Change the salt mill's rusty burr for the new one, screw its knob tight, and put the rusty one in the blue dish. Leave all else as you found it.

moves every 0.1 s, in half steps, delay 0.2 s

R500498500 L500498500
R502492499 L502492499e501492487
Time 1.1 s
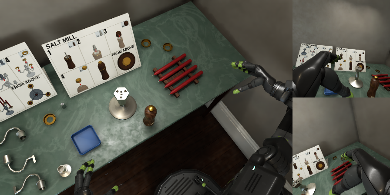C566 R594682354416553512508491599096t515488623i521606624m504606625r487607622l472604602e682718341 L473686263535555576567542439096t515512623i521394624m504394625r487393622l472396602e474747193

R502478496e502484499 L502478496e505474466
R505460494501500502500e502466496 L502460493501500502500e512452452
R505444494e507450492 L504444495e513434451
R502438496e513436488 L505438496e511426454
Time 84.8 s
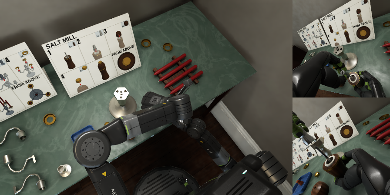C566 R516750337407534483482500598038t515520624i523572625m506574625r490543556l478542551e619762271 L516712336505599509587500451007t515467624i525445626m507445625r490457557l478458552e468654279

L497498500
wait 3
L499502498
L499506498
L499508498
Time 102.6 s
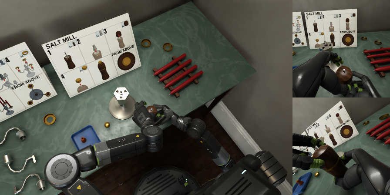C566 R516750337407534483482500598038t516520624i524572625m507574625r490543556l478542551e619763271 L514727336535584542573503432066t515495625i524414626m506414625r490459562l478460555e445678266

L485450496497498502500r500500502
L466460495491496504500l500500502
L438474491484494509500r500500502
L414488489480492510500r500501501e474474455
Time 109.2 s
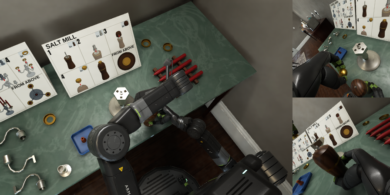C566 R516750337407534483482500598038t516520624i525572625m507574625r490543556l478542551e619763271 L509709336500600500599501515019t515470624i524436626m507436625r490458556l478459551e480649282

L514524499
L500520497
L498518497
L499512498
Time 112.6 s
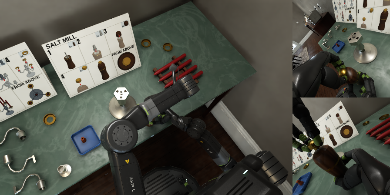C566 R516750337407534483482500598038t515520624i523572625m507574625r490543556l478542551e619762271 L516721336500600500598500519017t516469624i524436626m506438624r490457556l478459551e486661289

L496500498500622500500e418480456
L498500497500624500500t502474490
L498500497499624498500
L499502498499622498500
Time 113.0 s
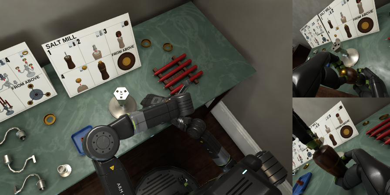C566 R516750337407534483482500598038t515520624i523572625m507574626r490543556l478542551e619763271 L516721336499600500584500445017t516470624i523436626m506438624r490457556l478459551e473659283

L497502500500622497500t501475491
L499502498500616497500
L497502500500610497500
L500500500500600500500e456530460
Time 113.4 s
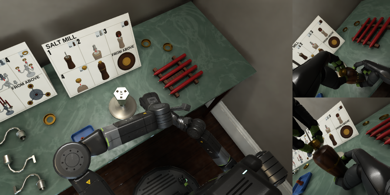C566 R516750337407534483482500598038t515520624i523572625m507574625r490543556l478542551e619763271 L516721336500600500516500401017t516469624i523436626m506438624r490457556l478459551e455661272

L498502501500592500500
L501500502499588498500
L501500502499588498500
L501500502499588498500
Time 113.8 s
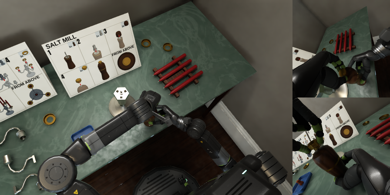C566 R516750336407534483482500598038t515520624i523572625m507574625r490543556l478542551e619763271 L515721336499600500451500413017t516469624i523436626m506438625r490457556l478459551e445667264

L501502502499590498500
L501500502499600498500
L501500502500610500500
L503500500500618500500
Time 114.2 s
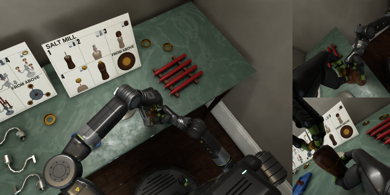C566 R516750337407534483482500598038t515520624i523572625m506574625r490543556l478542551e619763271 L515721337500600500410500456017t516469624i523436626m506438625r490457556l478459551e446677266

L503500500500616500500t501475491
L504500499497582500500e569498553
L502500499498538501500
hold
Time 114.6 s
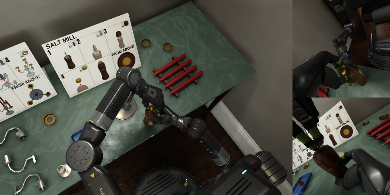C566 R516750337407534483482500598038t515520624i523572625m506574625r490543556l478542551e619763271 L516721337500600501403500522017t516469624i523436626m506438625r490457556l478459551e459684278

hold
hold
Lt500486495i499509497m500505498
L502500499500498500500t500499500i500501500m500501500
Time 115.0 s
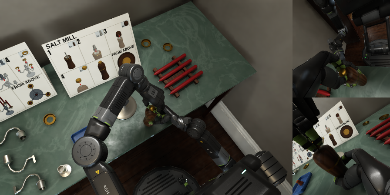C566 R516750337407534483482500598038t516520624i523572625m507574625r490543556l478542551e619763271 L516721337500600500408500538017t515469624i523436626m506438625r490457556l478459551e463683281

Lt500501500i500499500m500499500
L499500498500490500500t500501500i500498500m500498500
L498500497498452501500t500501500i500497500m500497500
L498498497498410501500t500502500i500497500m500497500e430496445
L496498495500384500500t500504500i500496500m500496500r500501502l500501502
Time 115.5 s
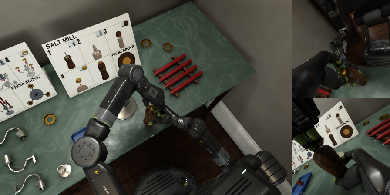C566 R516750337407534483482500598038t516520624i523572625m507574625r490543556l478542551e619763271 L516721337501600500407500536021t515472625i524435626m506437625r490457556l478459551e462683281

L498496494502382499500t500504499m500496500r500502506l500502505e428466429
L499496496502392499500i500499500r500501504l500501504e449446441
L500496497502404499500t500501500r500502506
L502498499502410499500t500499501r500501505l500500502
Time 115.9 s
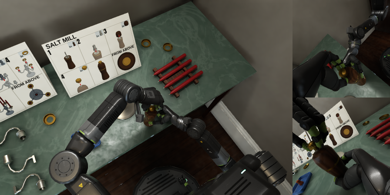C566 R516750337407534483482500598038t515520624i523572625m507574625r490543556l478542551e619763271 L515722337500600500408499461030t515476624i524430626m506432625r490458560l478460554e449680269

L502498496502412499500
L502496496500416500500t500499500e510456500
L500498497500414500500r500500501l501500502e516478511
L502500499500406500500
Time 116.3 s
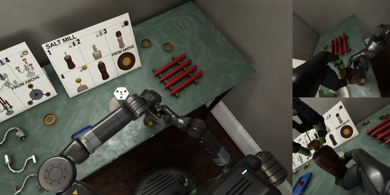C566 R516750337407534483482500598038t515520624i523572625m506574625r490543556l478542551e619763271 L515722336500600500447500415030t515476625i524431626m506431625r490459565l478460557e445668263

L503496500503400500500
L502498499501392502500l500500501e562470554
L502498499500384500500
L502496499500376500500l500501501e591474567
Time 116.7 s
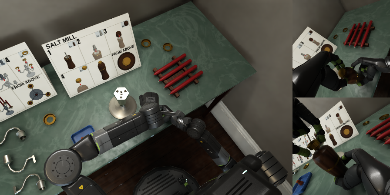C566 R516750337407534483482500598038t515520624i523572625m506574626r490543556l478542551e619762271 L516722336500600500508500400030t515476624i524431626m506431625r490460566l479460558e449664267

L502496499498376501500
L502496499498376501500
L503500498498376501500e592516554
L503500498498376501500
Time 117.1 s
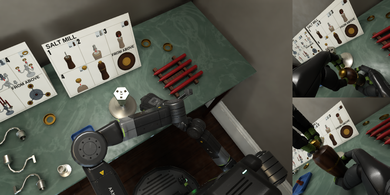C566 R516750337407534483482500598038t515520624i523572625m506574626r490543556l478542551e619763271 L516721336501600501578500438030t515476624i524431626m506431625r490460566l478461559e465659279

Re500502500 L503500498498380501500e582516537
L502498496497414500500
L500496497498460501500e528496507
hold
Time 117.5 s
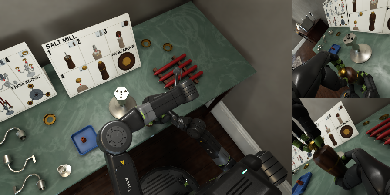C566 R516750337407534483482500598038t515520624i523572625m507574626r490543556l478542551e619763271 L516722336500600501600500506030t515476624i524431626m506431625r490460566l478461559e482663288

hold
hold
hold
hold
hold
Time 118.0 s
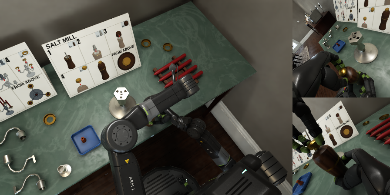C566 R516750337407534483482500598038t515520624i523572625m507574626r490543556l478542551e619763271 L516721336500600500597500523030t515476624i524431626m506431625r490460566l478461559e486663289

L500500497
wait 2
L499498498
hold
Lt500495500i500505500m501504501
Li500506500
L497496500502502499500t500495500i500504500m500505500
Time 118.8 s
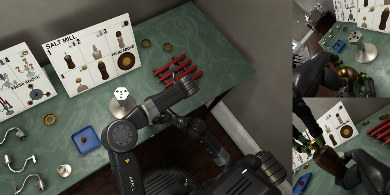C566 R516750337407534483482500598038t515520624i523572625m507574626r490543556l478542551e619763271 L516722336500600500597500523030t515476624i524431626m506431625r490460566l478461559e486663289

Lt500495500i500500499m500505500
L497496500500504497500t500497499i500504499m500502499
Lt501488497i499509498m500506498r500500498l500500499
L499496498500520500500t502480493i498514497m499510495r500500497l501500497
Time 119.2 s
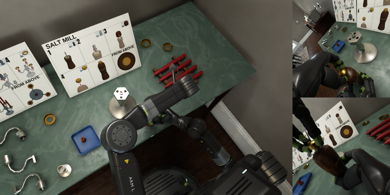C566 R516750337407534483482500598038t515520624i523572625m507574626r490543556l478542551e619763271 L516721336500600500597500522022t515471625i524434626m506436626r490460566l478461559e485663289

L499498498501560502500t503475491i498514496m499512495
L496498498500600500500t502481493i498511496m500508496r500500497l501499497
Rt503535488i499481495m499484495 L495498496500618500500t501484495i498510497m500507497r500500497l501499497
L496496495500622500500t501482494i498511497m500508497
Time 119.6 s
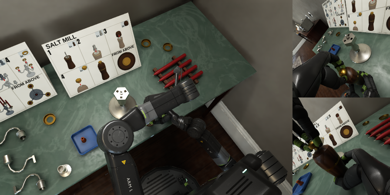C566 R516750337407534483482500598038t516520624i523572625m507574626r490543556l478542551e619763271 L516722337500600500600500496017t516469624i524436626m506438625r490460563l479461557e483661288

L498496497502622499500t501479492i498512496m500509496r500500497l500500498e406504447
L499498498500622500500t502476491i498513495m500510495l500500498
L497498500500622500500r500499497l500500498
L497498500500618500500m500510496l500499498
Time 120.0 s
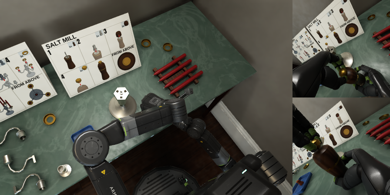C566 R516750337407534483482500598038t516520624i524572625m506574626r490543556l478542551e619763271 L516721336500600500572500431018t516470624i524436626m506438625r490460560l479460554e466659280

L497498500500610497500e428528439
L497498500500606497500r499499499
L498498501500598497500
L500498503500590497500l500499499
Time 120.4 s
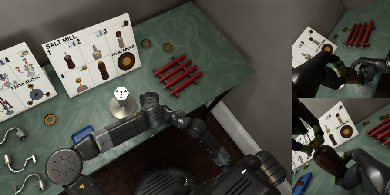C566 R516750337407534483482500598038t516520624i525572625m506574626r490543556l478542551e619763271 L516721336500600500491500400017t516469624i524436625m506438625r490459557l479459552e450664268

L500498503500588497500t501477492r500499499
L501498502502590499500e502538509
L501498502500590500500
L501498502500596500500
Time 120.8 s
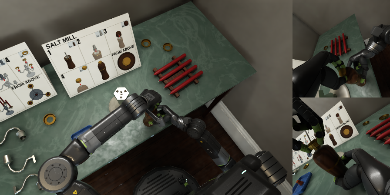C566 R516750337407534483482500598038t516520624i525572625m506574626r490543556l478542551e619763271 L515722337500600500441500420017t516469624i524436625m506437625r490458557l478458551e444671263

L501498502500606500500
L501498502502614499500e561530562
L503498500500620500500
L504496499500604500500
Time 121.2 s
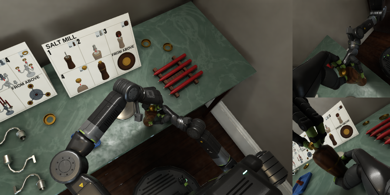C566 R516750337407534483482500598038t516520624i525572625m506574626r490543556l478542551e619762271 L515722337500600500402500481017t516469624i524436625m506437625r490458556l478458551e449680270

L505496496500564500500
L502496496500524500500
Lt501479492i498513496
Lt500485495i498510497m500507497r500499499
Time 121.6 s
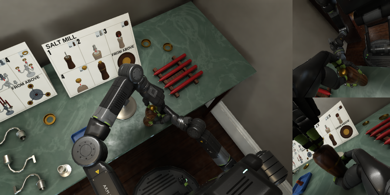C566 R516750337407534483482500598038t516520624i525572625m506574626r490543556l478542551e619762271 L516722338501600500407501538017t515469624i524436625m506437625r490458556l478458551e463682281

hold
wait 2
L499494498
hold
hold
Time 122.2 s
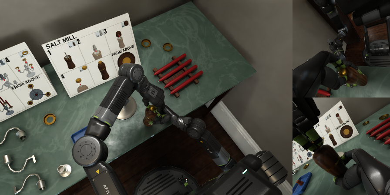C566 R516750337407534483482500598038t516520624i525572625m506574626r490543556l478542551e619762271 L516722337501600500408501538018t515470624i524436625m506437625r490457555l478458551e463682281

hold
Lt500490497i499506498m500504498
Lt500498500i500501500m500501500
L500496497501498502500t500501500i500499500m500499500
L500496497500490500500t500501500i500499500m500499500
Rt501535488 L500496497500452500500t500502500i500498500m500498500e457496469
L498498497500410500500t500502500i500498500m500497500
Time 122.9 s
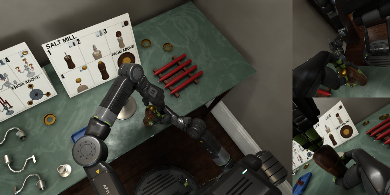C566 R516750337407534483482500598038t516520624i525572625m506574625r490543556l478542551e619762271 L516721337501600500407501538021t515471624i524434626m506436626r490457555l478458551e463682281

L496498495500386500500t500503500i500497500m500497500e415480426
L496498495500382500500i500498500
L499498496502392499500e449442441
L502498496502402499500m500498500r500501501l500501501
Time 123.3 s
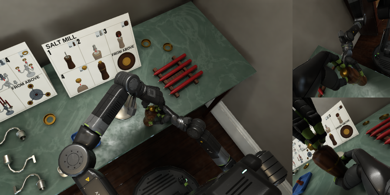C566 R516750337408534483482500598038t515520624i525572625m506574625r490543556l478542551e619763271 L515721337500600500401500489026t515474624i524432626m506433626r490457555l478458551e452680273

L502498496502410499500r500501502e486426468
L502496499502414499500r500501505l500501504
L500498497500416500500r500501504l501501504e510452497
L503498498499416498500e511494514
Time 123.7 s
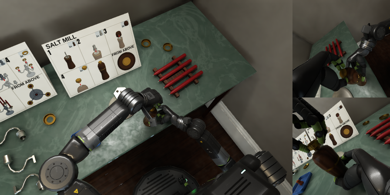C566 R516750336408534483482500598038t515520624i525572625m506574626r490543556l478542551e619763271 L515721337500600500430500429029t515475624i524431626m506431626r490458556l478459551e445668264

L503500498499408498500r500502504l501502503e520510530
L502500499500398500500l501502503
L500496500501388502500t500501500r500502503
L503496500501382502500r500500502l500500502e579470563
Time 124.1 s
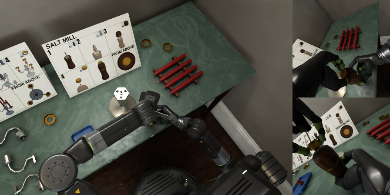C566 R516750336407534483482500598038t515520624i525572625m506574626r490543556l478542551e619763271 L515721336501600499481499402029t515475624i524431626m506431626r490459561l479460555e447664265

L503498500500378500500r500500502
L502498499498378501500e599488566
Rt504535488 L500500497498376501500l500499501
L502498499498376501500
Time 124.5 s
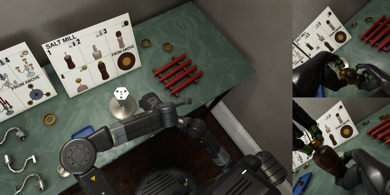C566 R516750336408534483482500598038t515520624i525572625m506574626r490543556l478542551e619763271 L516721337501600501546500411030t515476624i524431626m506431626r490460564l479462558e461660276

L503500498497376500500e588526545
L503498498497380500500e583516535
L502498496498416501500e558502522
L500496497498460501500
